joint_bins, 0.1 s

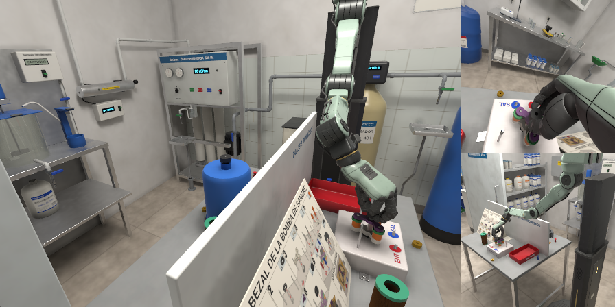R joints -3 40 43 38 -71 -62, 716 173 147, -14 9 -99, 51 86 1, 22, tips 20 34 149, 32 75 151, 9 75 150, -13 52 67. Torso joints 823. Base. Camera 1381 85 576, -80 -46 -38, -47 88 -5

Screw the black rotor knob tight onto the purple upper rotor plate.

127 121 141 124 131 143 15 128 128 128 128 128 128 128 128 128 128 128 128 128 128 128 128
